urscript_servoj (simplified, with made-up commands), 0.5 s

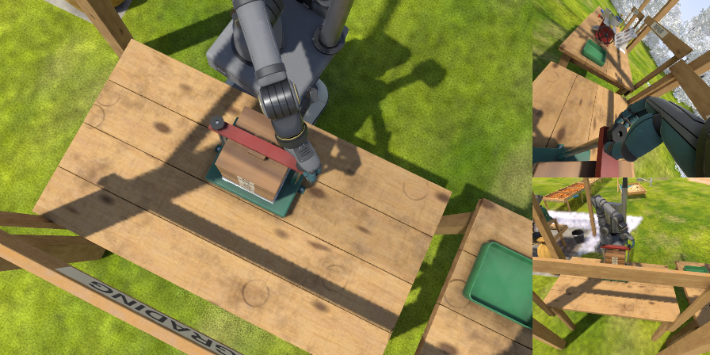R joints -96 -15 -46 115 1 40 -20, 307 307 354, 1 -1 -100, 39 92 0, 29, tips 12 17 104, 18 59 105, 3 59 106. Torso joints 528. Base. Camera 501 324 1276, -13 -7 -99, -58 82 1
servoj([-1.6744, -0.2619, -0.7999, 2.0127, 0.0120, 0.6941, -0.3528])
rq_move(163)
set_thumb([0.012, 0.017, 0.104])
set_index([0.018, 0.059, 0.105])
set_middle([0.003, 0.059, 0.106])
set_torso([0.528])
set_base([0.000, 0.000, 0.0000])

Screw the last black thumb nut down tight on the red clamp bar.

servoj([-1.6735, -0.2629, -0.7984, 2.0134, 0.0104, 0.6947, -0.3509])
rq_move(117)
set_thumb([0.012, 0.012, 0.104])
set_index([0.018, 0.067, 0.105])
set_middle([0.003, 0.067, 0.105])
